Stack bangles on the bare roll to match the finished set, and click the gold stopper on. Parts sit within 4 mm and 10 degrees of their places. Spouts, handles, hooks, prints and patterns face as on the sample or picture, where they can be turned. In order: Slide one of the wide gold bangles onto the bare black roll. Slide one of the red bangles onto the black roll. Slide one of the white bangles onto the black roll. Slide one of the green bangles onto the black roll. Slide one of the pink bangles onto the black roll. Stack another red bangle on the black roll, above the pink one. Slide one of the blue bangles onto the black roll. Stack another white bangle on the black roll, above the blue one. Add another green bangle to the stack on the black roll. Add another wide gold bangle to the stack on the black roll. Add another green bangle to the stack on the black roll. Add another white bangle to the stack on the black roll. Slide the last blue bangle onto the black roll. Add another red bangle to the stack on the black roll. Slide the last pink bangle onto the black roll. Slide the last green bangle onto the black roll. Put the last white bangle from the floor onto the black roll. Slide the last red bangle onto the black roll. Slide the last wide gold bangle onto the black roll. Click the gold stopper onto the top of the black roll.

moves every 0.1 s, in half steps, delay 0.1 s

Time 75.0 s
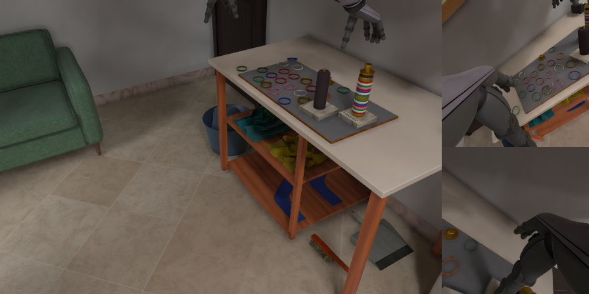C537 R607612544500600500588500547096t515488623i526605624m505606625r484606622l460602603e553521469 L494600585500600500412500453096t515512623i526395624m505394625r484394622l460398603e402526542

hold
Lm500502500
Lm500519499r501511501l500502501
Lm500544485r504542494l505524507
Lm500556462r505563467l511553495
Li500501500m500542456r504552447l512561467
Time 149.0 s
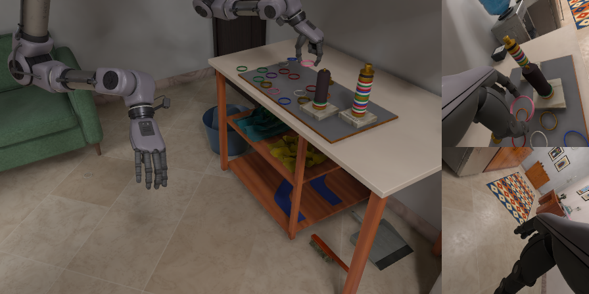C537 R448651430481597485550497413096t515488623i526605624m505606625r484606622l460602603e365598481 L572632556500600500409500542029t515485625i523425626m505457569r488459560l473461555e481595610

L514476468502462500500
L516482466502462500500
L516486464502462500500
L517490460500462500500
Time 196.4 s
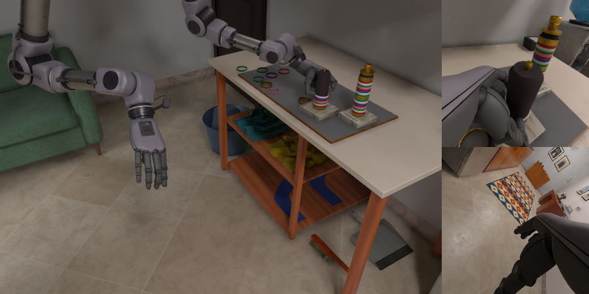C537 R448651430481597485550497413096t515488623i526605624m505606625r484606622l460602603e365598481 L581657535513575435404493472026t515483609i523428608m505456567r488459560l473461554e475604586

L491506519t500501500i500499500
L481504537502500502500
L466504565506502503500t500502499i500498500
L455502581512502502500t500502500i500497501
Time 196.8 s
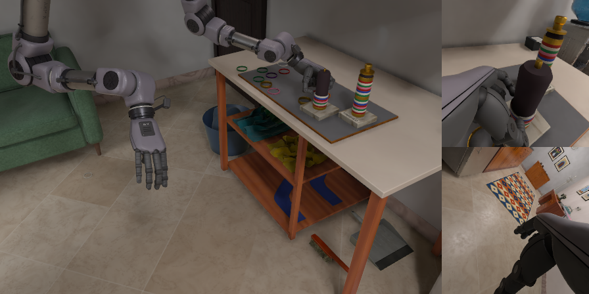C537 R448651429481597485550497413096t515488623i526605624m505606625r484606622l460602603e365598481 L579657540513576436404493472027t515484609i523428608m505456567r488459560l473461554e474603590

L447502584518504503500t500503502i500495503m500500503r500501503l500501502
L441506581524506504500t500502502i500495503m500500505r500501504l500501504
L435510580528506505500t500501501m500500505r500501505
L435512580528506505500i500498501m500500504l500500503
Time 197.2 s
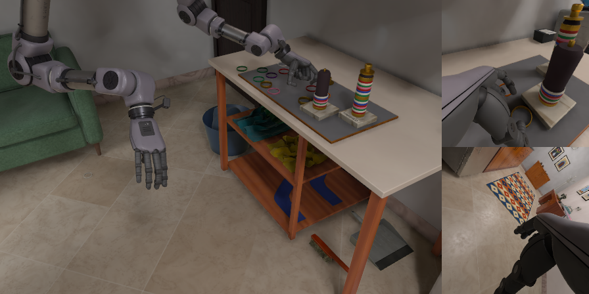C537 R448651430481597485550497413096t515488623i526605624m505606625r484606622l460602603e365598481 L567659558509584447403494474032t515487610i524423611m505457571r489460563l473462557e466599606

L435512578528506505500r500500502
L437510578528506505500
L435510580528506503500m500500501
L435512578526504503500t500499500
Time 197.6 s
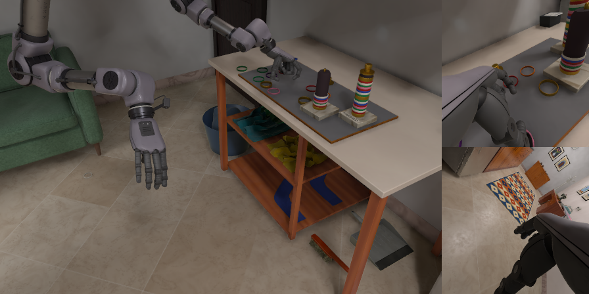C537 R448651430481597485550497413096t515488623i526605624m505606625r484606622l460602603e365598481 L554661576504594465403496477033t515487610i524421611m505457574r489460566l473462559e458592620

L435514580528504503500
L437512578528504503500
L438514576528504503500
L440518573526504503500
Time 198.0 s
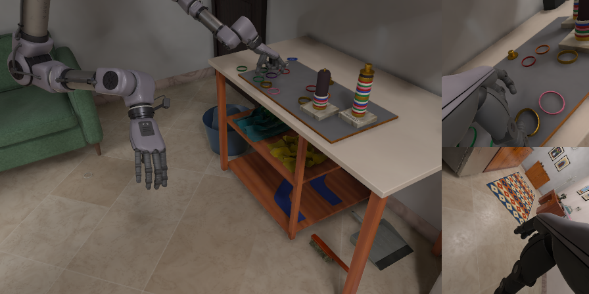C537 R448651430481597485550497413096t515488623i526605624m505606625r484606622l460602603e365598481 L540664593502599484402499480032t515486610i524421611m505457574r489460566l473462559e450582630

L453524557524504504500
L469526537520504503500
L485518516
L495508505
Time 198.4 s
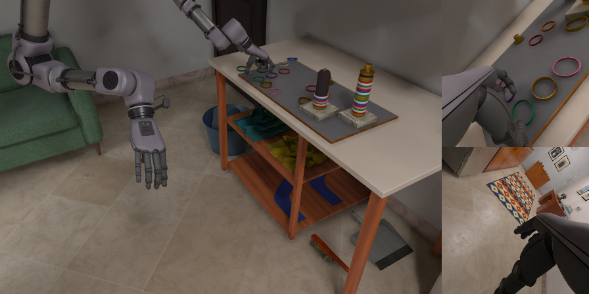C537 R448651430481597485550497413096t515488623i526605624m505606625r484606622l460602603e365598481 L531668604500600500402500482032t515486610i524421611m505457574r489460566l473462559e445578633

hold
hold
L500500500
hold
L500506500
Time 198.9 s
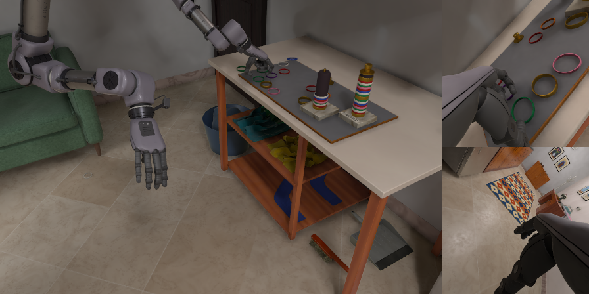C537 R448651430481597485550497413096t515488623i526605624m505606625r484606622l460602603e365598481 L531669605500600500402500482032t515486610i524421611m505457574r489460566l473462559e445578633

L502516500
L502524500500500498500
L500524500
L500516500
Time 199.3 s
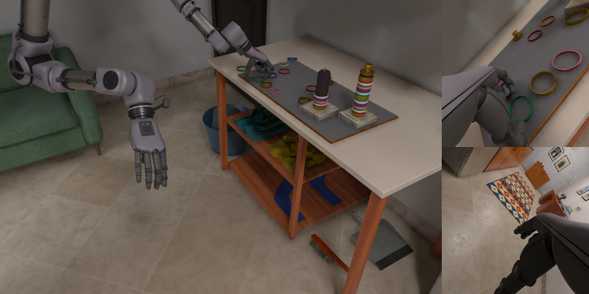C537 R448651430481597485550497413096t515488623i526605624m505606625r484606622l460602603e365598481 L531672605500600500402500483032t515486610i524421611m505457574r489460566l473462559e445580631

L500506500
hold
hold
L500504500t500498499i500502499
Lt500495499i499505499
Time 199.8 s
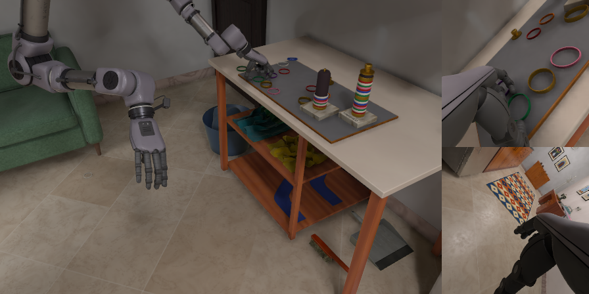C537 R448651430481597485550497413096t515488623i526605624m505606625r484606622l460602603e365598481 L531674605501600500402501483032t515486610i524422611m505457574r489460566l473462559e444582630

L500506500t500495499
hold
Lt500499500i500501500m500500499
Lt501498500m500500497r500500498l500500498
Lt501497499i500503499r500500497
L498500500m500500497l500500497
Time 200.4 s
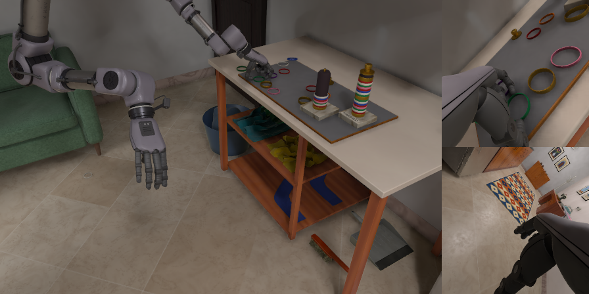C537 R448651430481597485550497413096t515488623i526605624m505606625r484606622l460602603e365598481 L531674605501600500402501483029t515484609i524424610m505457573r489460565l473462559e445582629

L500482500m500500497r500500497
L501456496t500496500i500504499m500500497l500500498
L508426491
L513408482m500500498r500499498l500499498
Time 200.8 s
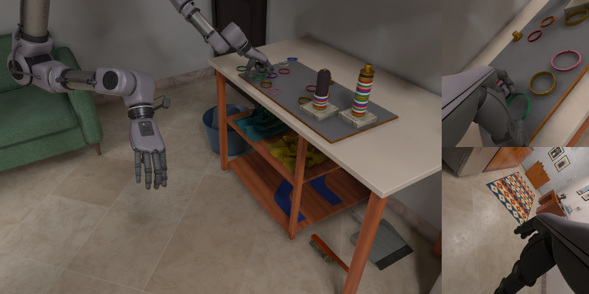C537 R448651429481597485550497413096t515488623i526605624m505606625r484606622l460602603e365598481 L531670604501600500402501482028t516484608i524424610m505456569r489460562l473462556e445579632

L527406464500498500500
L538412448
L549432431500496502500
L557448421
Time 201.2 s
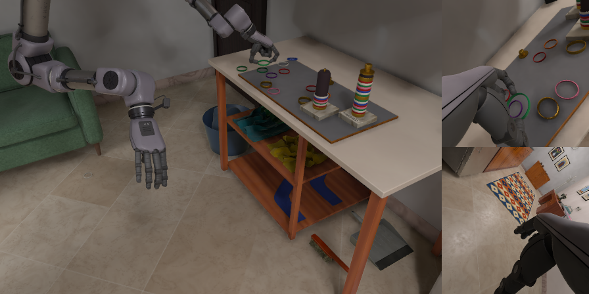C537 R448651430481597485550497413096t515488623i526605624m505606625r484606622l460602603e365598481 L536651598501600500402501481028t515483609i524424610m505456567r488459560l473461554e451572640

L560458413502496500500
L562460413
L562462413500496500500
L564462416500496500500
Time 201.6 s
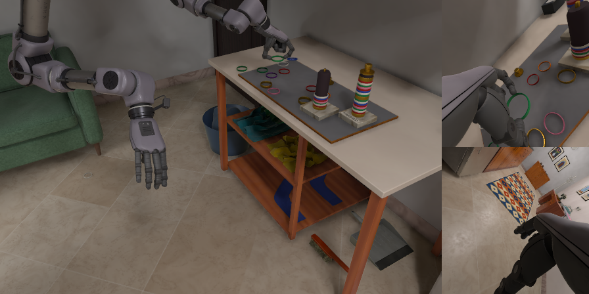C537 R448651429481597485550497413096t515488623i526605624m505606625r484606622l460602603e365598481 L548641581500600501402500479028t515483609i524424610m505456567r488459560l473461554e456590622

L562464415500496500500
L562464411500496498500
L562468413500496498500
L564474412500496500500
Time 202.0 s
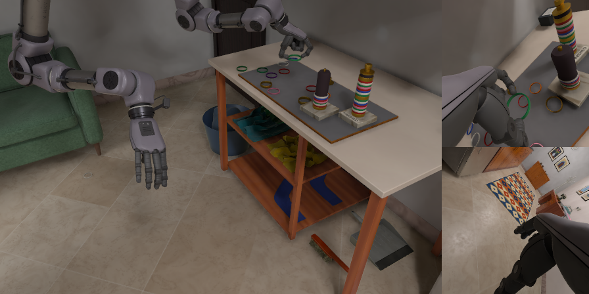C537 R448651430481597485550496413096t515488623i526605624m505606625r484606622l460602603e365598481 L561633563500600500403500476028t515483609i524424610m505456567r488459560l473461554e467603595

L564484414500496500500
L564492414
L554502424500498500500
L543508441500496500500
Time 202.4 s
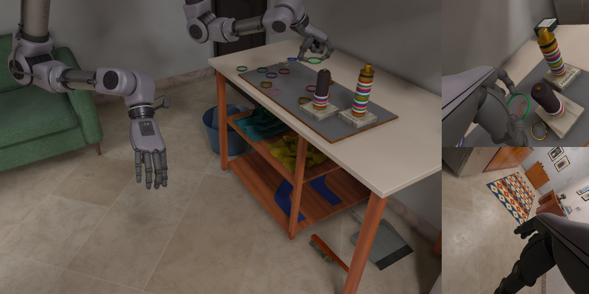C537 R448651430481597485550497413096t515488623i526605624m505606625r484606622l460602603e365598481 L575629544500600500404500474028t515483609i524424610m505456567r488459560l473461554e479604569

L524516468
L508522489
L498518502
hold
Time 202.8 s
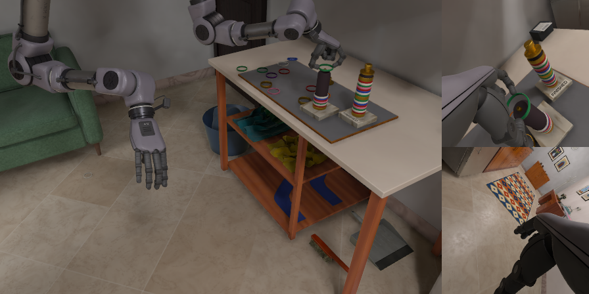C537 R448651429481597485550497413096t515488623i526605624m505606625r484606622l460602603e365598481 L581632536500600501404500472028t515483609i524424610m505456567r488459560l473461554e484602560

hold
hold
L499506504494500497500
L501512506487500496500
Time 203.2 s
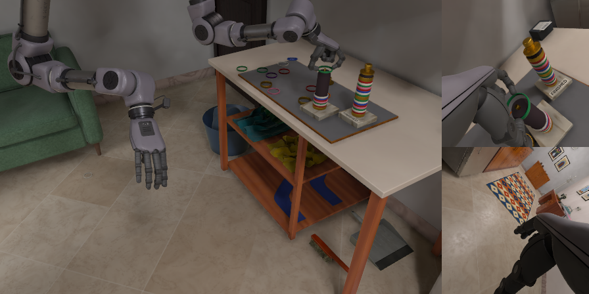C537 R448651430481597485550497413096t515488623i526605624m505606625r484606622l460602603e365598481 L581633536500600500404500472028t515483609i524424610m505456567r488459560l473461554e484602561

L499516506476500496500
L500518502467500494500
L500520502463500493500
L499520504463500493500
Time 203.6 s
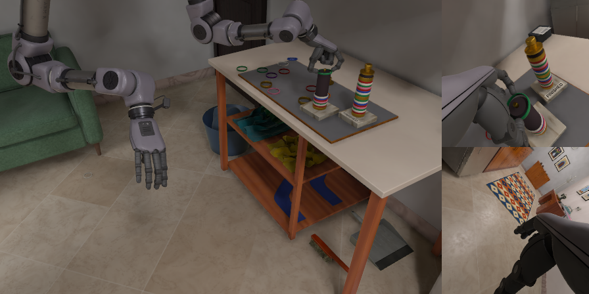C537 R448651430481597485550497413096t515488623i526605624m505606625r484606622l460602603e365598481 L581636536504599484404499472028t515483609i524424610m505456567r488459560l473461554e481604568

L499518504463500493500
L500518502461498493500
L500518502461498493500
L500522502463498493500
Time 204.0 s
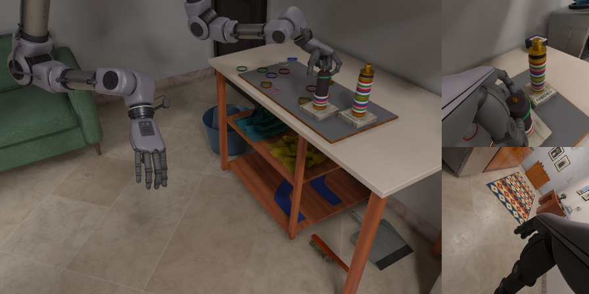C537 R448651430481597485550497413096t515488623i526605624m505606625r484606622l460602603e365598481 L581640535508590458404496472027t515483609i524425609m505456567r488459560l473461554e478604581

L500540502467498494500
L498556500470498495500t501496499i500503499
L500558500
L500556500494500499500
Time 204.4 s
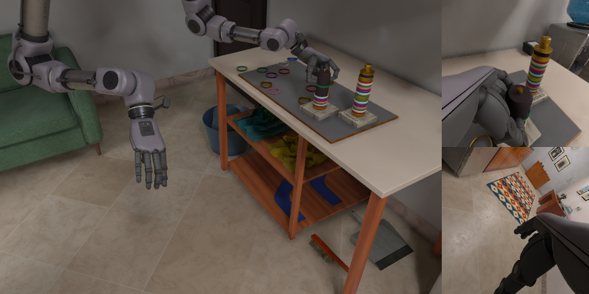C537 R448651430481597485550497413096t515488623i526605624m505606625r484606622l460602603e365598481 L581647535512577438404493472026t515483609i523426609m505456567r488459560l473461554e475603589

L500540498
L500524500
L500510500
hold
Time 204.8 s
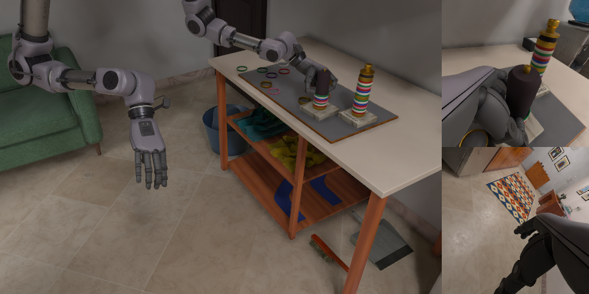C537 R448651430481597485550497413096t515488623i526605624m505606625r484606622l460602603e365598481 L581656535513575435404493473026t516482608i523425609m505456567r488459560l473461554e475604587

hold
hold
hold
hold
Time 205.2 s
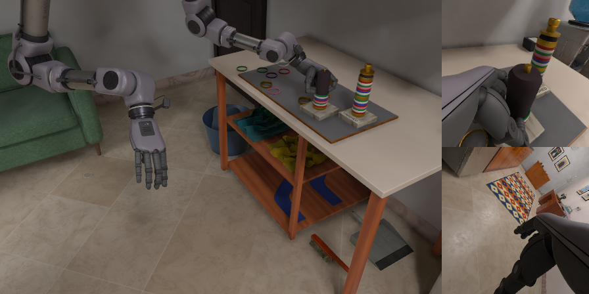C537 R448651430481597485550497413096t515488623i526605624m505606625r484606622l460602603e365598481 L581656535513575435404493473027t516483608i523426609m505456567r488459560l473461554e475604587

hold
hold
hold
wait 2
Lt499496500i500503500
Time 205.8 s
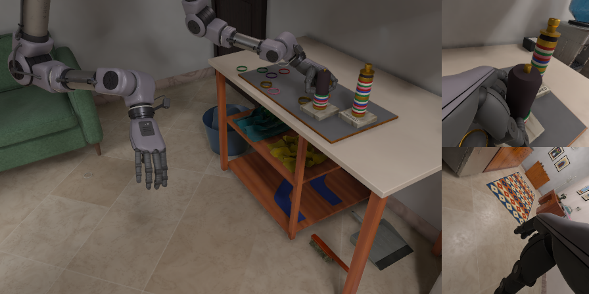C537 R448651430481597485550497413096t515488623i526605624m505606625r484606622l460602603e365598481 L581656535513575435404493473027t516483608i523426609m505456567r488459560l473461554e475604587

hold
hold
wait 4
L500500500
hold
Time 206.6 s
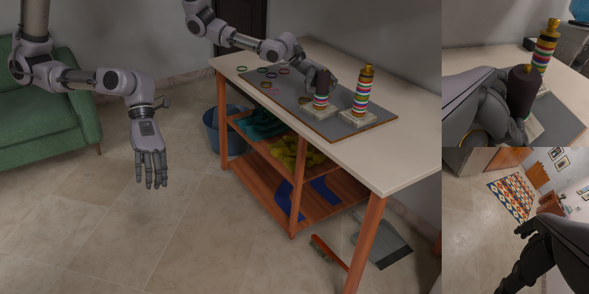C537 R448651430481597485550497413096t515488623i526605624m505606625r484606622l460602603e365598481 L581656535513575435404493473027t516483608i523426609m505456567r488459560l473461554e475604587

hold
hold
L500500500
hold
hold
hold
L500500500
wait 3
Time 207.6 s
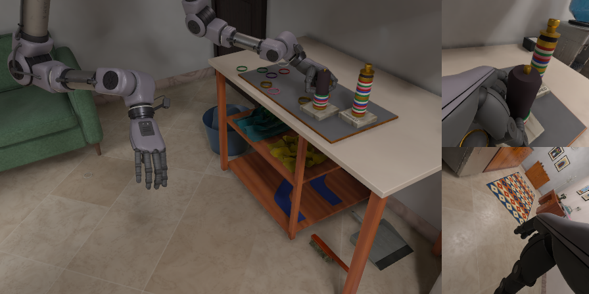C537 R448651430481597485550497413096t515488623i526605624m505606625r484606622l460602603e365598481 L581655535513575436404493473026t515482609i523426610m505456567r488459560l473461554e475604587

L498504500
L498506502t500499500i500501500
L491504517t500501500i500499500
L483502538
L469500562506500501500i500499500
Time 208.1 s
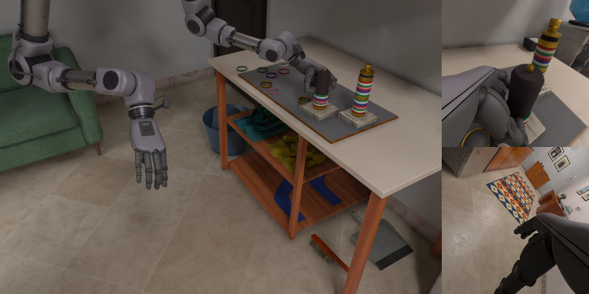C537 R448651429481597485550497413096t515488623i526605624m505606625r484606622l460602603e365598481 L580656537513575436404493473027t515483609i523425610m505456567r488459560l473461554e475604588

L458498576512500502500t500503500i500498500m500500502r500500501l500500501
L446504578522500504500t500503502i500497502m500500504r500501504l500501503
L438512574528502505500m500500505r500501505l500501504
L433516571532502506500t500501501m500500504l500501504
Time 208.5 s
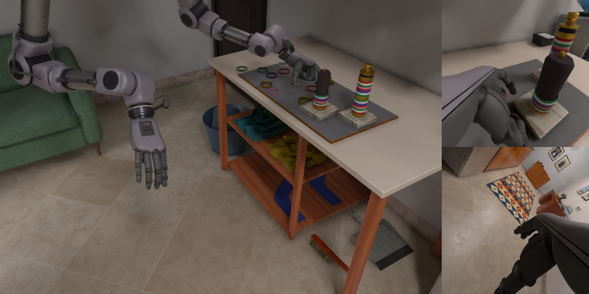C537 R448651430481597485550497413096t515488623i526605624m505606625r484606622l460602603e365598481 L571656553511582445404494472031t515485610i524422611m505457570r489460562l473462556e468601601

L433518571533502506500m500500503r500500503
L435518572532502506500m500500502
L437518572532502506500l500500501
L434518574533502506500
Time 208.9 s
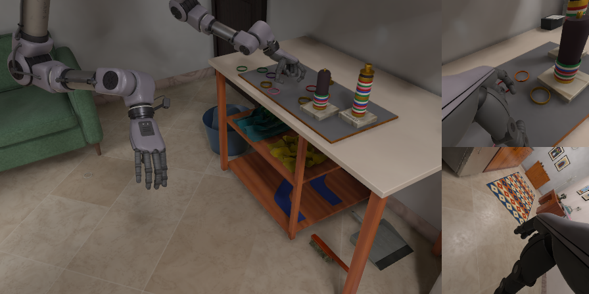C537 R448651429481597485550497413096t515488623i526605624m505606625r484606622l460602603e365598481 L557660569507593465404497472032t515486610i524422612m505457574r489460566l473462559e458596611

L435518572533500506500
L438520566531500508500
L443522561531500508500
L457526547526500505500
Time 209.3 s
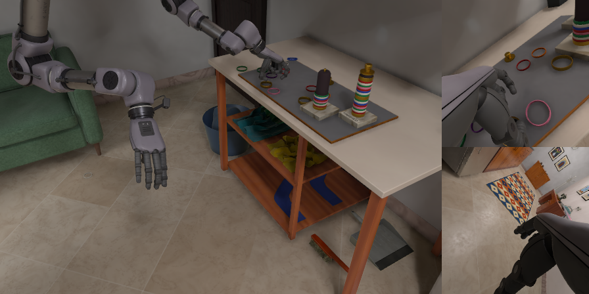C537 R448651430481597485550497413096t515488623i526605624m505606625r484606622l460602603e365598481 L543665584502599488404499472032t515486610i524422612m505457574r489460566l473462559e449591618

L473528528520500503500
L488518512512500502500
hold
hold
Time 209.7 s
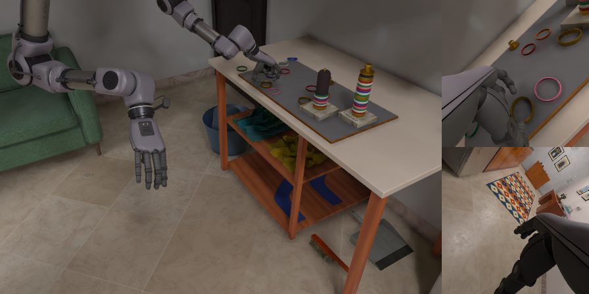C537 R448651429481597485550497413096t515488623i526605624m505606625r484606622l460602603e365598481 L538669590501600500404501472032t515486610i524422612m505457574r489460566l473462559e445591617

L500500500
L500502500
L500512500
L500522500
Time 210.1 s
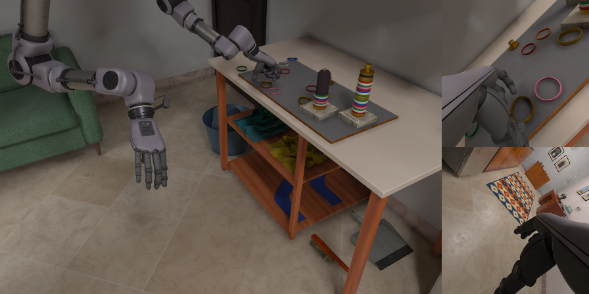C537 R448651430481597485550497413096t515488623i526605624m505606625r484606622l460602603e365598481 L538669590501600500404501472032t515486610i524422612m505457574r489460566l473462559e445591617

L500524500
L500520500
hold
L500504500
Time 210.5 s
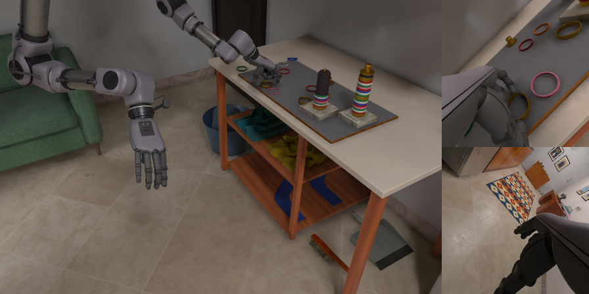C537 R448651430481597485550497413096t515488623i526605624m505606625r484606622l460602603e365598481 L538674590501600500404501472032t515486610i524422611m505457574r489460566l473462559e445593615

hold
Li500499500
Lt500498498i500501498
L500504500t501495498i500504498
L500504500t500495499i499505499
L500504500t501500500i500501500
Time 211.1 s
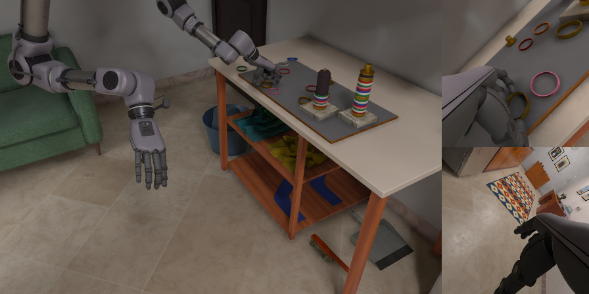C537 R448651430481597485550497413096t515488623i526605624m505606625r484606622l460602603e365598481 L538674590501600500404501472029t515484608i524423610m505457574r489460566l473462559e446593615

Lt500498500i500502500m500500499r500500499l500500499
Lm500500497r500500497l500500497
Lt500497500i500503500
Lm500500497r500500497
L498500500t500496500i500504500m500500497r500500497l500500498
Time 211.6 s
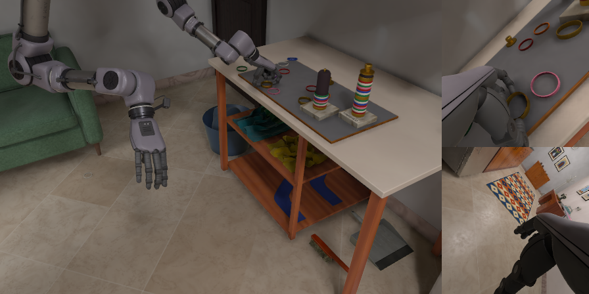C537 R448651430481597485550497413096t515488623i526605624m505606625r484606622l460602603e365598481 L538674590501600500404501472029t515484608i524424610m505457571r489460563l473462557e446593614

L498482500
L500456498
L510426492m500500498r500499499l500499499
L521410483
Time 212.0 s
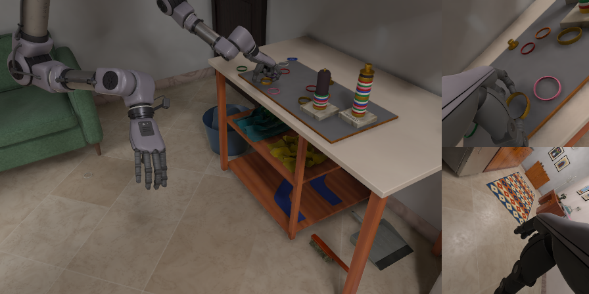C537 R448651430481597485550497413096t515488623i526605624m505606625r484606622l460602603e365598481 L538668590501600500404501472028t515483609i524424610m505457569r489460561l473462555e445592617

L536412468
L551422454
L565438440
L573454432
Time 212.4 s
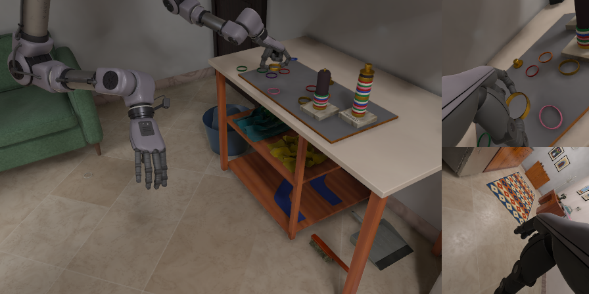C537 R448651430481597485550497413096t515488623i526605624m505606625r484606622l460602603e365598481 L546650583501600500404501472028t515483609i524424610m505457567r488459560l473461555e451591619

L578464426
L576468426
L572464427
L564458424
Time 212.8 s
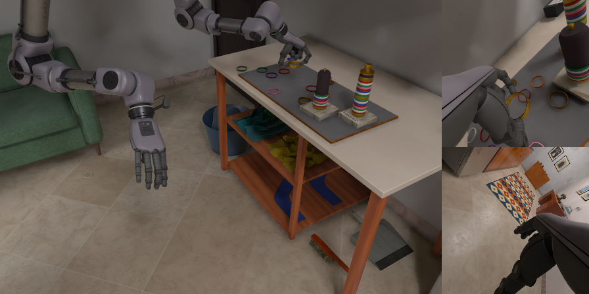C537 R448651430481597485550497413096t515488623i526605624m505606625r484606622l460602603e365598481 L562642567500600500404500472028t515483609i524424610m505457567r488459560l473461555e464601601

L546446423
L528438422
L531450416
L544472414
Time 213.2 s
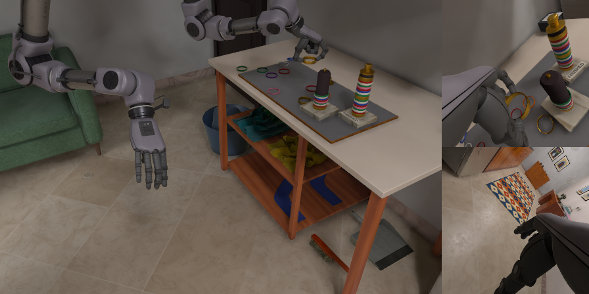C537 R448651430481597485550497413096t515488623i526605624m505606625r484606622l460602603e365598481 L571631551501600500404501472028t515483609i524424610m505457567r488459560l473461555e475605580

L548492425
L543502441
L524514468
L508518489
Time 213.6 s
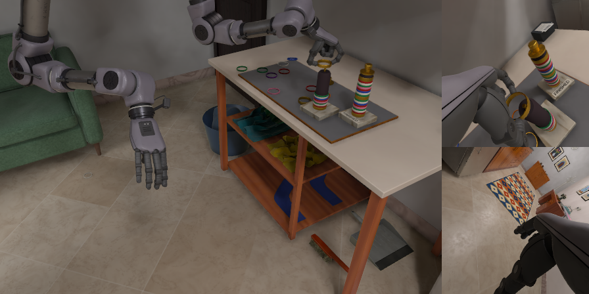C537 R448651429481597485550497413096t515488623i526605624m505606625r484606622l460602603e365598481 L580630536500600500404500472028t515483609i524424610m505457567r488459560l473461555e483603562

hold
L500504502
hold
hold
